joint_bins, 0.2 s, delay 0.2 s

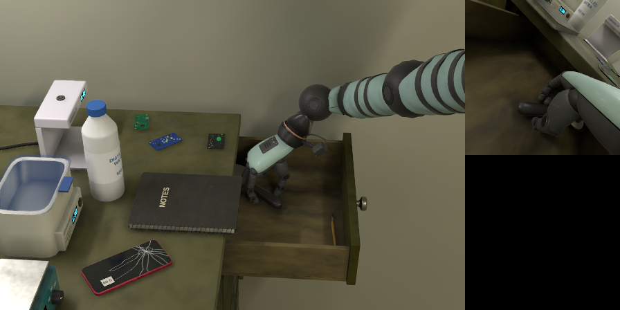R joints 69 48 16 -59 -46 -38, 362 -432 753, -1 0 -100, 94 34 0, 35, tips 15 22 124, 23 71 125, 5 72 125, -11 41 60, -27 38 54. Torso joints 298. Camera 321 820 1774, 7 -80 -59, -100 -8 -1

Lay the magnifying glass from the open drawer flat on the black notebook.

128 128 129 127 127 130 17 130 146 121 128 118 125 128 119 125 128 128 127 128 129 127 128
